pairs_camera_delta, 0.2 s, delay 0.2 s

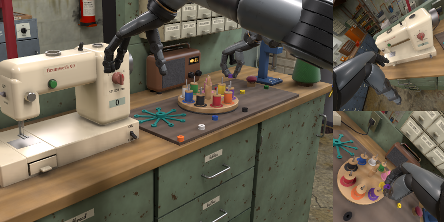R 238 -137 1602, -3 93 36, -79 -24 56, 12, tips 17 33 123, 25 62 124, 6 61 124, -13 42 57. L -64 -98 988, -1 94 34, 95 12 -29, 96, tips 17 13 122, 29 -106 123, 6 -107 125, -18 -107 121. Camera 538, 1 -94 -34

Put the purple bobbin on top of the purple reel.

R: position x=-1 y=+8 z=-5 rotation rx=+0.0 ry=-0.5 rz=-0.2 grip=-12 thumb thumb_x=+1 thumb_y=+10 thumb_z=-3 index index_x=+0 index_y=-5 index_z=-2 middle middle_x=+0 middle_y=-6 middle_z=-2 ring ring_x=+0 ring_y=-1 ring_z=+1 | L: position x=+0 y=+0 z=+1
